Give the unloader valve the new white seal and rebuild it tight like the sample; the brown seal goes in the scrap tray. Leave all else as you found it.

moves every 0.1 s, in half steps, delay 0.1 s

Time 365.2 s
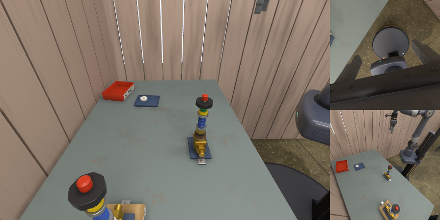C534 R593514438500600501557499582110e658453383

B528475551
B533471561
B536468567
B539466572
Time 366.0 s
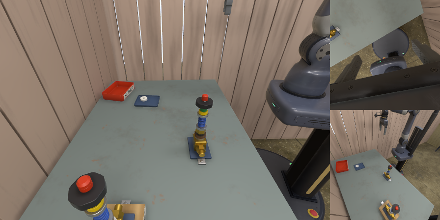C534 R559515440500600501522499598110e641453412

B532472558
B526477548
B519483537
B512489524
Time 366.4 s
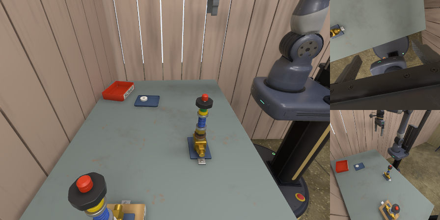C534 R545515436500600501506499600110e629453423

B505495510
hold
hold
hold
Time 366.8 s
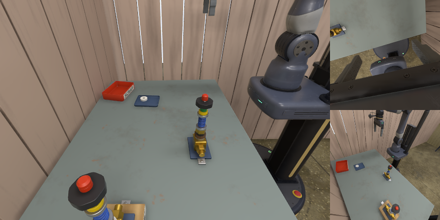C534 R542515435500600501503499600110e626453425

hold
R496508480498494501460
R493518454498486501460
R488530429500480500460
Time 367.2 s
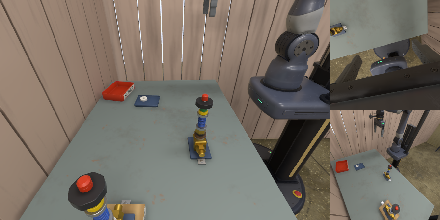C534 R542515434500600500501500600109e626453425

R485536413500476500460
R483538405500474500460
R485540404498474501460
R485540404498474501467
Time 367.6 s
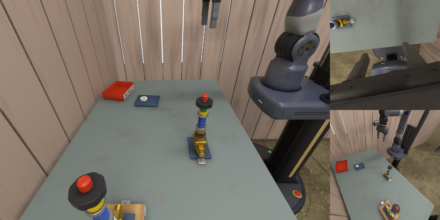C534 R539523416500600501484499599073e622453424

R483540405498476501500
R483540403498478501500
R484540407498478501500
R484540407500480500500
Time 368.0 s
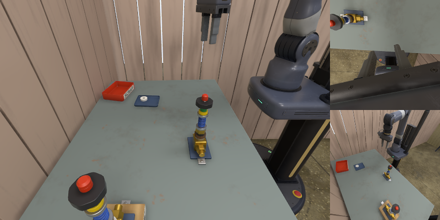C534 R535533392500600500464500593040e614454419

R484542407500482500500
R486544406498482501500
R484542409498484501500
R484544409498484501500
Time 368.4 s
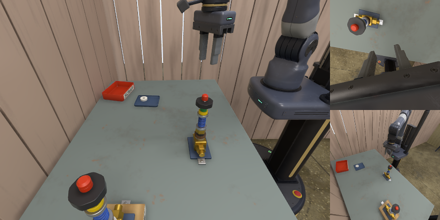C534 R531542371500600501451499587040e604458411

R486546415498486501500
R489542432498490501500
R491534455498494501500
R496520478
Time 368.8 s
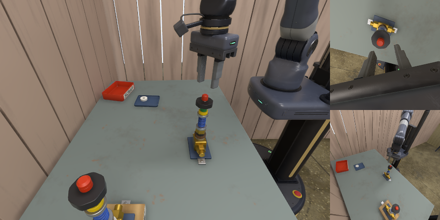C534 R528552354500600500444500583040e595464400

hold
R502498501500500500500
hold
hold
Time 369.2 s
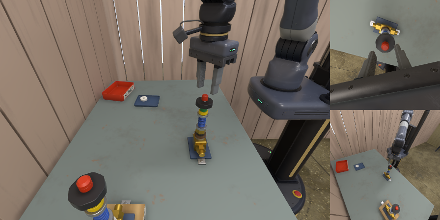C534 R528554352500600500443500582040e593466398

hold
hold
R502496506
hold
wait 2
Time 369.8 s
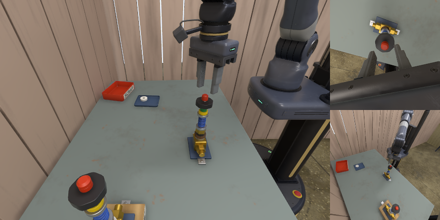C534 R528553353500600500443500582040e593466398

R499512502
R496526501
R498532501
R501530502
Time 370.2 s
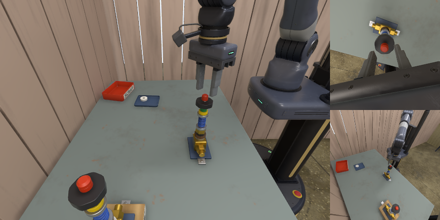C534 R527556352500600500443500582040e592466397

R501518502
R501506502
hold
R503498503498500501460
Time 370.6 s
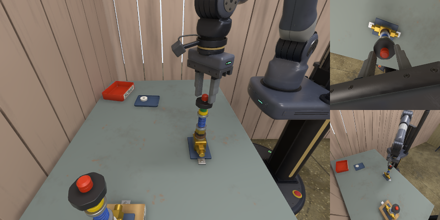C534 R527561352500600500443500582040e590468396

hold
R501498502500500500500
hold
hold
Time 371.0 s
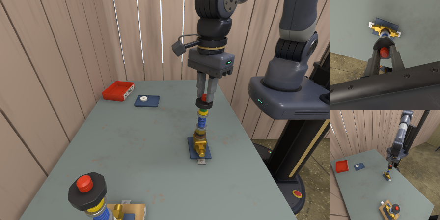C534 R527561352500600500443500582020e591467396

hold
R501496504
R501484504
R501470504
R501456502
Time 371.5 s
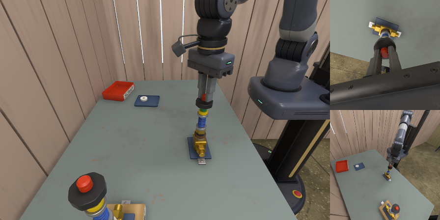C534 R527561352500600500443500582017e591467397

R498464501
R481474499500502500500
R460488499500504500500
R439516497500506500500
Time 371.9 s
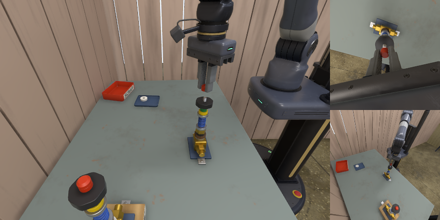C534 R525553352500600500444500583017e591467397

R424542497500508500500
R422562497500508500500
R430570497498506501500
R439576497499506502500
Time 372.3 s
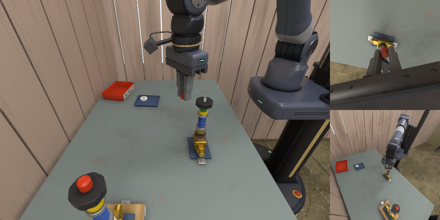C534 R510560351501600500448500585017e579477393

R443580496
R448584498501504502500
R452588499500504500500
R458590498498504501500
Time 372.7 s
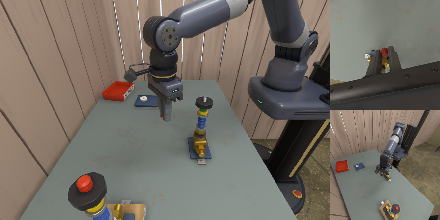C534 R497578350500600500451500587017e567491389

R464590498
R471590500501502502500
R479588500501502502500
R490568501
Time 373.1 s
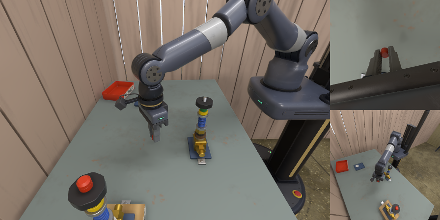C534 R489598349501600500453500588017e558507386

R498546501
R501528502
R502518501
hold
